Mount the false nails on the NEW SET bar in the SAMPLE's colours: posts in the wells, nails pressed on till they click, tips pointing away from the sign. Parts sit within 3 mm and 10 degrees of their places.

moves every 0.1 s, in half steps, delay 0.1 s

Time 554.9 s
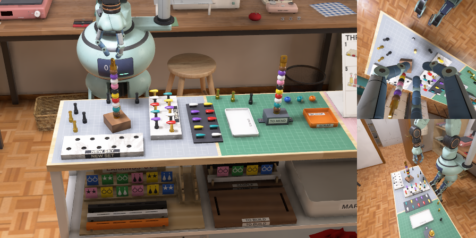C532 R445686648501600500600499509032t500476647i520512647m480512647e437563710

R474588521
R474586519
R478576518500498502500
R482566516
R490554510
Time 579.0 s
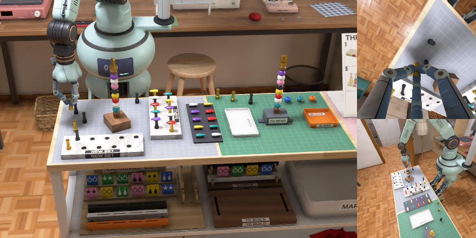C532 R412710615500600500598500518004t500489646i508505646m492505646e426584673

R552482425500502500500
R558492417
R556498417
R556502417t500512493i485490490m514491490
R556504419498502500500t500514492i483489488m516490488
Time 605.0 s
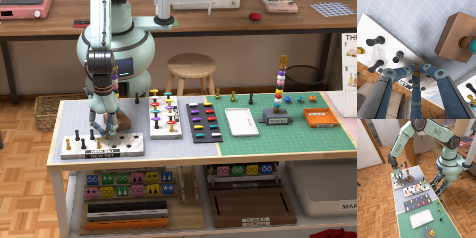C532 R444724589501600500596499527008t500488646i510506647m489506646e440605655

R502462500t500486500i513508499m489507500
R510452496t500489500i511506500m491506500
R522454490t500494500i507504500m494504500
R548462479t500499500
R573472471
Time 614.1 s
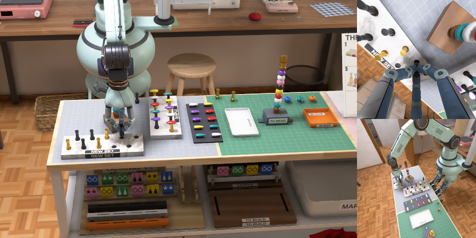C532 R456720590500600500588500548004t500491646i508505646m490506646e446603657

R500500500
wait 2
R500504500
R498508502
R498506502
R498504502
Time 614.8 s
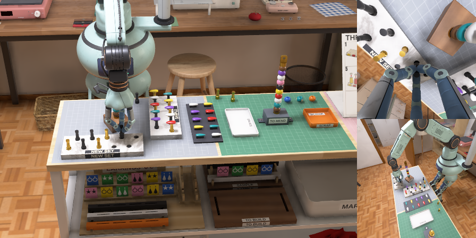C532 R455722590500600500588500548004t500491646i508505646m490506646e445604656

R500506500
R500510500
R500512500
R500512500
hold
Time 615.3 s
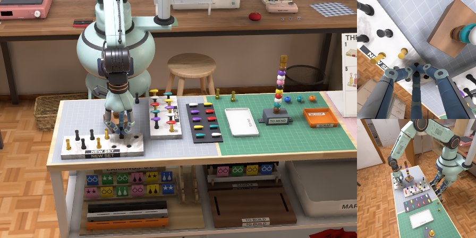C532 R455724590500600500588500548004t500491646i508505646m490506646e446605655

hold
R500500500
hold
Rt500509495i488495493m511494493
Rt500504498i495498497m505497497
R500498500t500499500i501500500m499500500
Rt500497500i502501500m498501500
R500498500t500495500i504502500m496502500
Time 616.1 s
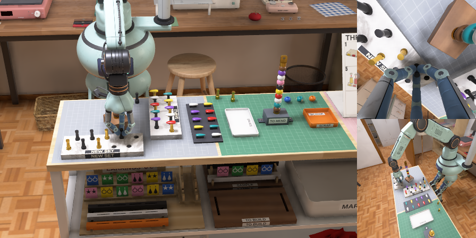C532 R455724590500600500588500548007t500490646i509505647m488507646e446605655

R500484500t500486500i512507500m488507500
R500464500m490506500
R508454498i508505500m495503501
R522452492t500497500i503502500
R548460483
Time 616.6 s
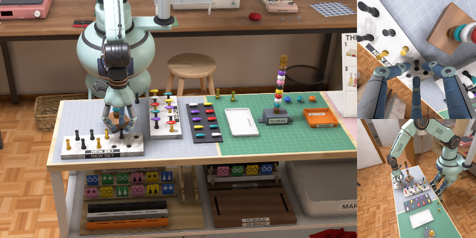C532 R457717590500600500588500548032t500476646i520512647m479512646e446601658

R575470476
R591484470
R601494466
R603500470
R604502478
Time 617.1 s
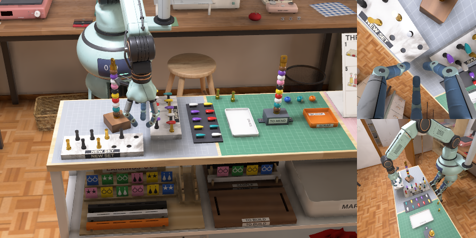C532 R479711582499600500588500548032t500476647i521512647m480512647e458610655

R606502498
R606500520500498498500
R597498542
R587500562
R576500576
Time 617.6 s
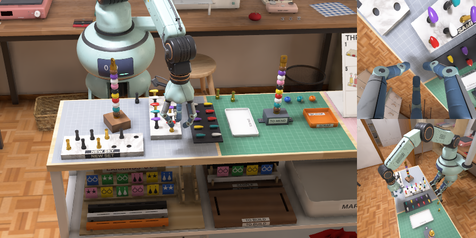C532 R508711588500600500588500548032t500476647i521512647m480512647e472613659

R568500583498498500500
R562500591
R556498591
R556500593
R556500593
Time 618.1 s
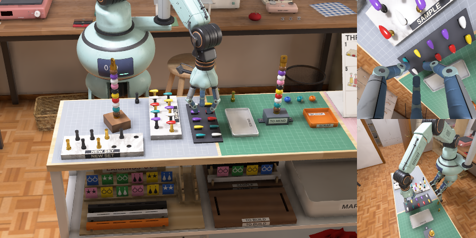C532 R526711612500600499587501549032t500476647i521512647m480512647e480602671

R558500593
R556500593502498500500
R556498591
R556500593
R556504591
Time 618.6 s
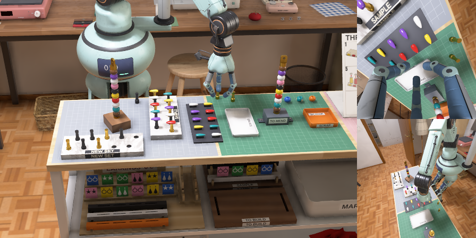C532 R541711638500600499587501550032t500476646i521512647m480512647e487597682

R556510589
R544524575
R535538561
R523546536
R512552516
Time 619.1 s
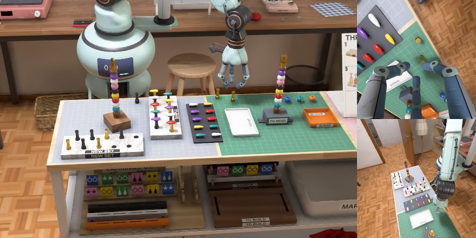C532 R554717659499600500587501550032t500476646i521512647m480512647e496599689

R504542504
R500530500500498498500
R498520500
R500512500
R500506500
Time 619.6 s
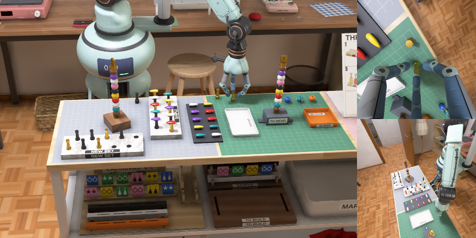C532 R554726660500600500586500550032t500476646i521512647m480512647e499604688

hold
hold
R500502500t500503500i497498500m504498500
R500504500t500505500i496497500m505497500
Ri496497500m505497500
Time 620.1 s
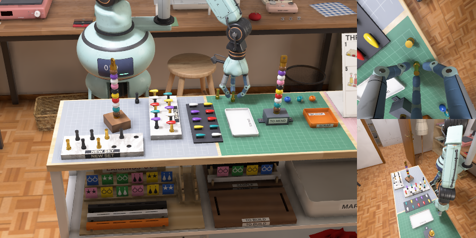C532 R554727660500600500586500550027t500478647i519511647m482510647e499604688

Rt500505500i495497500m505497500
Rt500505500i495498500m505497500
Rt500505500i495498500m505497500
Rt500505500i495497500m505497500
Rt500505500i495497500m505497500
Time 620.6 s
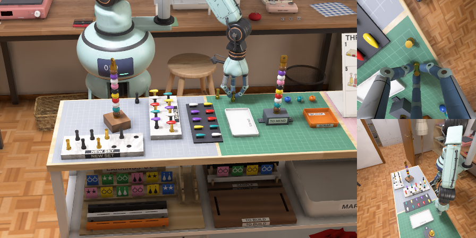C532 R554727660500600500586500550011t500486647i512507647m489506647e499604688

Rt500505500i495497499m506497499
Rt500505500i495497499m506497499
Rt500503498i494497497m506497496
Rt500509495i487492492m513492491
R500498500t500515491i480488486m520488485
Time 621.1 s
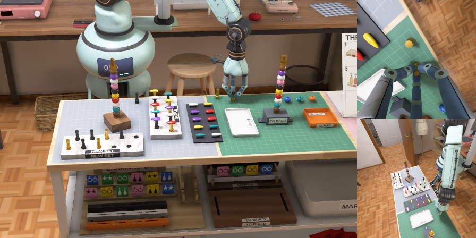C532 R554727660500600500586500550005t500489647i510505647m492504647e499604688

R500480500t500516490i480488485m520488485
R498458498t500515491i480489486m520489486
R490436490
R480422480
R467430465
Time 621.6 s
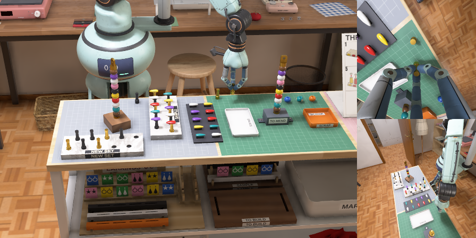C532 R552714657501600500586500550003t500490646i509505646m493504646e493596689

R453450451
R439470437
R431488429
R426496424
R426498424
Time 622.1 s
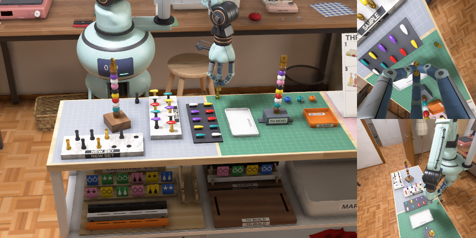C532 R535707640501600500586499551003t500490646i509505646m493504646e482591683

R424500422500502502500
R424500422
R426500424
R424500422
R426502422
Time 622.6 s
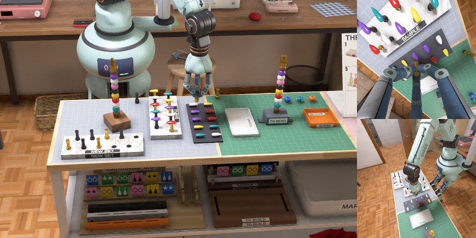C532 R514706618500600500587500550003t500490646i509505646m493504646e472593674

R426500424
R424500424
R423500426
R419500428
R417500432
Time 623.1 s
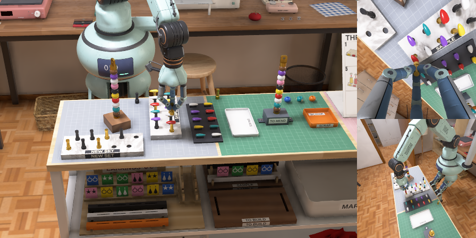C532 R493706597500600500587500550003t500490646i509505646m493504646e462598664

R415502438500500500500
R411500440
R405500448
R403500458
R405506466
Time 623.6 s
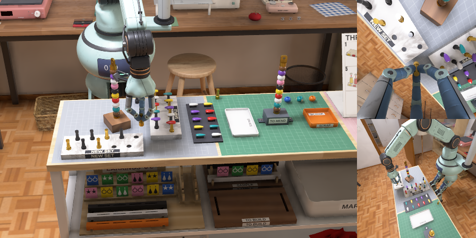C532 R468707582500600501587499550003t500490646i509505646m493504646e450604657

R413512472
R432522479
R452532485
R474538491
R492542498
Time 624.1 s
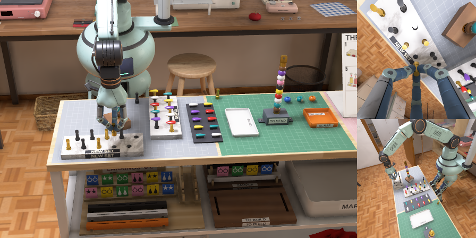C532 R451714577500600500587500550003t500490646i509505646m493504646e443610652

R500536500
R500528500
R500516500
R500510500
R500506500
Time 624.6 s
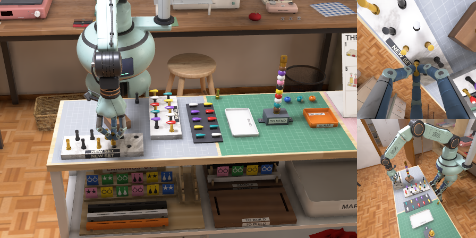C532 R451720577500600500587500550003t500490646i509505646m493504646e443614651

hold
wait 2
R502502500
R502506502
R502506502
R502504500
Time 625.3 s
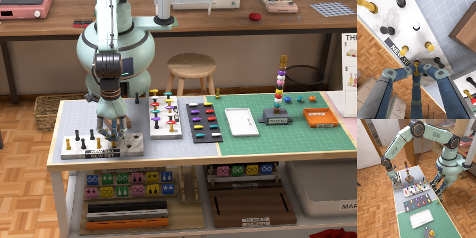C532 R451722577500600500587500550003t500490646i509505646m493504646e443614650

R500506500m519489487
R500508500
R500510500
R500512500
R500510500
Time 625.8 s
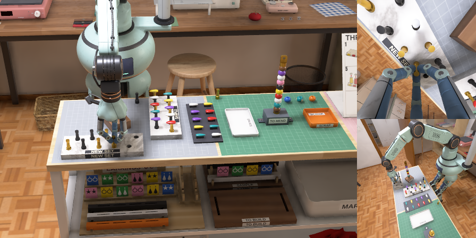C532 R451724577500600500587500550003t500490646i509505646m493504646e443615650

hold
hold
Rt500513493i483490489m516490489
R500498500t500505497i493496496m507496496
Rt500499500i501500500m499500500
R500496500t500497500i502501500m498501500
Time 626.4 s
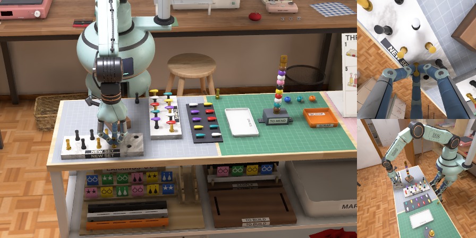C532 R451724577500600500587500550005t500489646i509505647m492504647e443616650

R500480500t500496500i504502500m496502500
R502462502t500487499i511507499m487508499
R510452504t500488500
R522452508t500493500i507505500m491505500
R548460519t500499501m497502501
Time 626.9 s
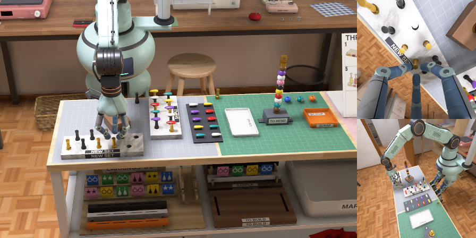C532 R453716578500600500587500550030t500476646i519511646m481511646e444609653

R573474530
R587486538500502500500
R595494546
R591500554
R589500562
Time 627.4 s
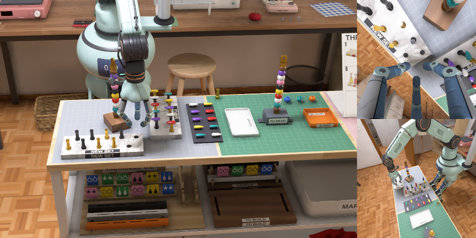C532 R475711588500600500587500549032t500476647i521512646m479512647e455602659

R581500570
R578498576
R574498578
R570500581
R568500583500502500500
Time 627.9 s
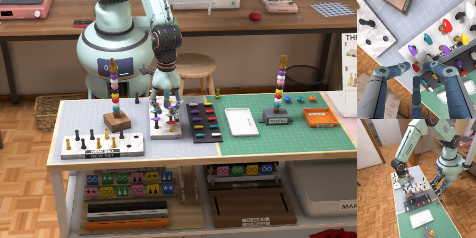C532 R496711608500600500587500549032t500476647i521512646m479512647e465594669

R566500583
R566500583
R566500583
R566500585
R566500585
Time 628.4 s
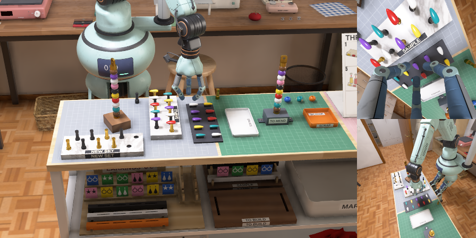C532 R515711632500600499588501548032t500476647i521512646m479512647e474589680

R566500583
R566500583
R564506581502502500500
R560514579
R551528563
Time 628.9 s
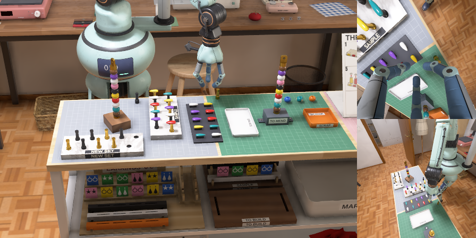C532 R533712655499600500588501547032t500476647i521512646m479512647e484588689

R539540547500500498500
R521548526
R508550514
R502538504
R500526500
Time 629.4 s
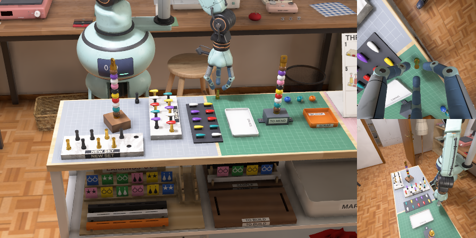C532 R540723664500600500588500547032t500476647i521512646m479512647e491594689

R500516498
R498512500
hold
hold
hold
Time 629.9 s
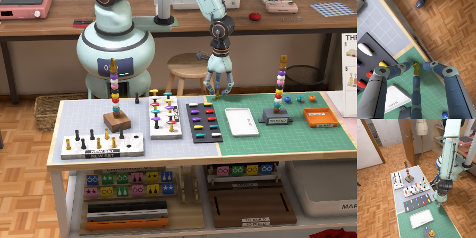C532 R540727664500600500588500547032t500476647i521512646m479512647e492596689

R500504500t500505500i496497500m505497500
R500506500
Rt500506500m505497500
Rt500506500i496498500m505497500
Rt500505500i496498500m505497500
Rt500505499i496498500m505497499
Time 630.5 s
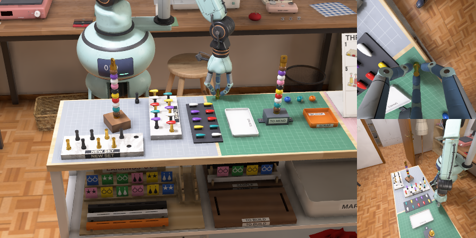C532 R540728664500600500588500547018t500484647i516509647m485508647e493596688

Rt500505500i496497500m506497499
Rt500505500i496497500m505497500
Rt500504500i496497500m504498500
Rt500501500i495498500m501500500
Rt500506497i493496496m508496495
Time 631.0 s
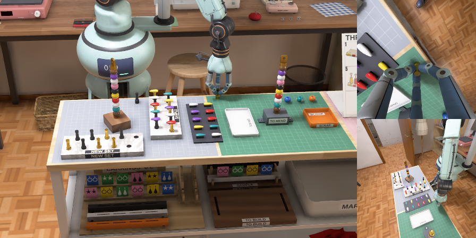C532 R540727664500600500588500547007t500490647i511506647m491505647e493596688

Rt500512493i486492490m515491489
R500498500m515491490
R500480500
R500456498
R498432490500498500500
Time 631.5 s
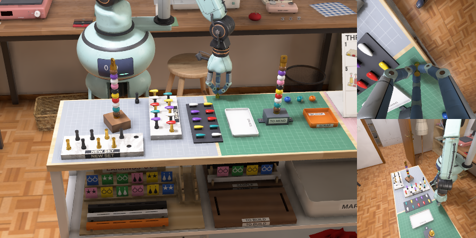C532 R540724664500600500588500547004t500491646i510506646m492505646e491594690

R496418480500496500500
R491430464500496500500
R487448448t500511494i486492492
R481474430502496502500t500512494i485491491m515491490
R472490415502494502500
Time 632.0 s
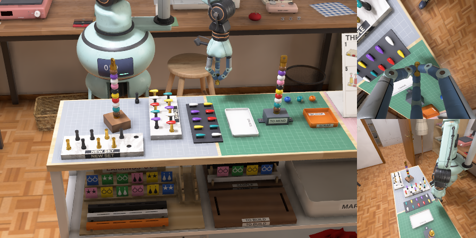C532 R538707655500600500587500550004t500491646i510506646m492505646e483588689

R456500409500494500500
R444500409498494500500
R434500413500494500500t500513493i484491490m516490489
R430500417500494500500t500513492i483490489m517490488
R428502420498494500500
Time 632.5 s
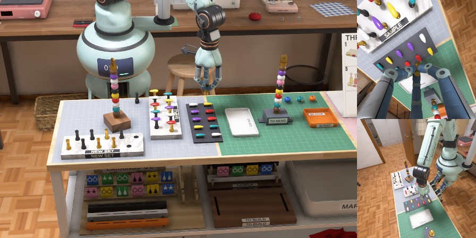C532 R523706630500600501584499555004t500491646i510506646m492505646e475591678

R424500420498494500500t500514492i482490488m518489488
R424500422500492500500
R422500424500492500500
R419500426498494502500
R417500430498494502500
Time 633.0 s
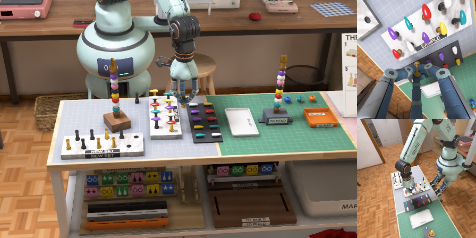C532 R502707608501600501580499560003t500492646i510506646m492505646e465595669

R413500438500494500500i481489488m519489487
R409500446500496500500
R409502458498496500500
R413508470500496500500
R428518481500496502500
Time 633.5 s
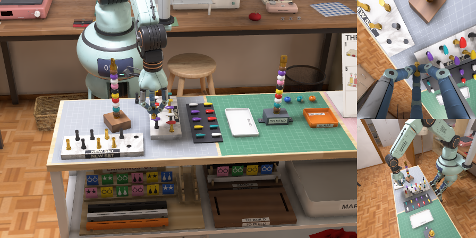C532 R477707593501600500577499564003t500491646i510506646m492504646e454598662

R448532487
R474542495t500512493i484491489m516491489
R492546500t500510495i487492492m513492492
R498540500
R500526500
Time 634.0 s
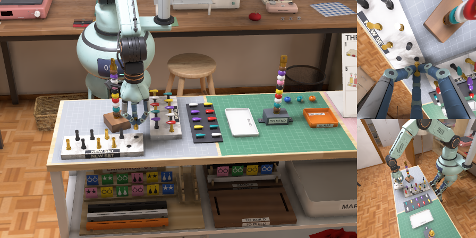C532 R468717591500600501576500565004t500491646i510506646m492504646e451603658

R500516500i487493492
R500510500
hold
R502502500
hold
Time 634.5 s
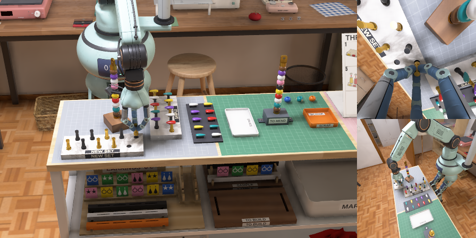C532 R468720591500600500576500565004t500491646i510506646m492504646e452605657

R500500500
hold
R500504500
R502508498
R502508498
R500506500
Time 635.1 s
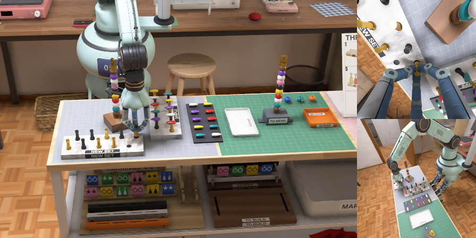C532 R468722590500600500576500565004t500491646i510506646m492504646e452606656

R500508500
R500510500
R500510500
R500510500
R500508500
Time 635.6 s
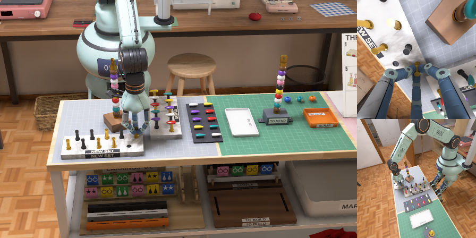C532 R468724590500600500576500565004t500491646i510506646m492504646e452607655

hold
Rt500511494i486492491m514492491
Ri487492492
Rt500509495i489493493m512494493
R500500500t500504498i495497497m505497497
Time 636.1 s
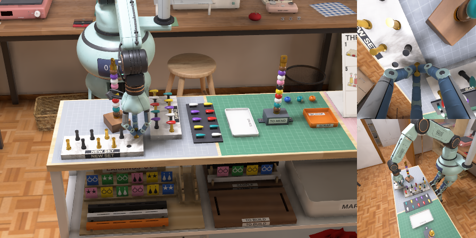C532 R468725590500600500576500565004t500491646i510505646m492504646e452607655

R500498500t500499500i500501500m499500500
Rt500497500i502501500m497501500
R500498500t500495500i504502500m496502500
R500484500t500486500i512507500m488507500
R500466500t500488500i510506500
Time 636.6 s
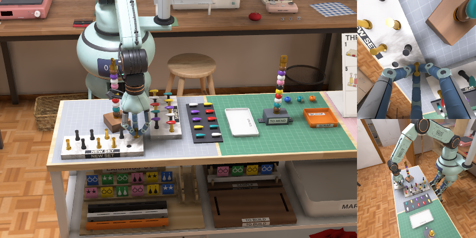C532 R468724591500600500576500565012t500487646i513507646m489506646e452606656

R508452500i506504500m492505500
R520448498500502500500
R544456497500506500500
R566472495500506500500
R576486500500506500500
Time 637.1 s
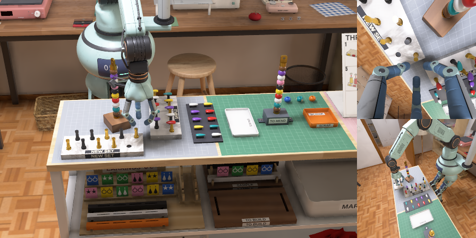C532 R475712590500600500577500563032t500476646i521512646m479512646e455602659

R578496508500508500500
R561500527500508500500
R545500549500508498500
R522500574500510498500
R508500596500512500500
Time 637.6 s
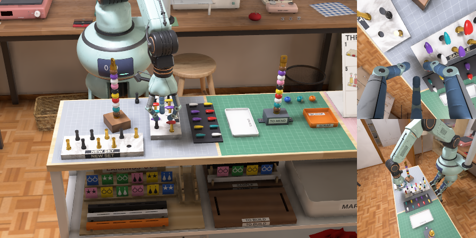C532 R491711598500600500582500557033t500476646i521512646m479512646e462598665

R494498606500512500500
R480498604500512500500
R466498601502512500500
R454500597502512500500
R444500591502512500500
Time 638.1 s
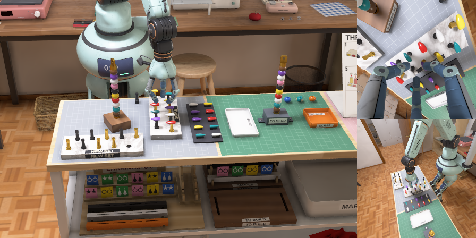C532 R486711626500600499588500547033t500476646i521512646m479512646e458583679

R436500587502512500500
R432504583502512500500
R432510577502510500500
R443524563502508500500
R457538549500506500500
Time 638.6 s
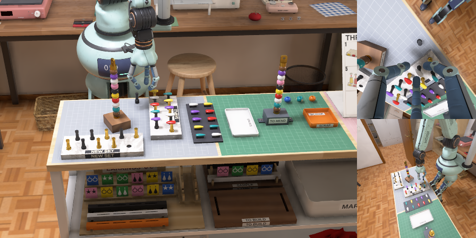C532 R469713649501600500593499538033t500476646i521512646m479512646e450575687

R475548530500504502500
R490550514502504502500
R496542504502502500500
R500528500
R500518500
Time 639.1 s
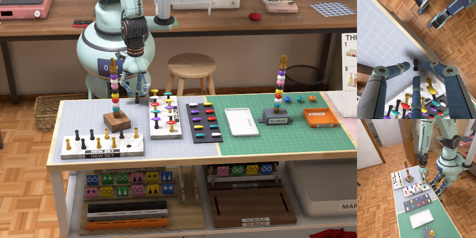C532 R464725654501600500594499534033t500476646i521512646m479512646e452581679

R500510500
R500506500
hold
hold
R500504498t500503500i498499500m503499500
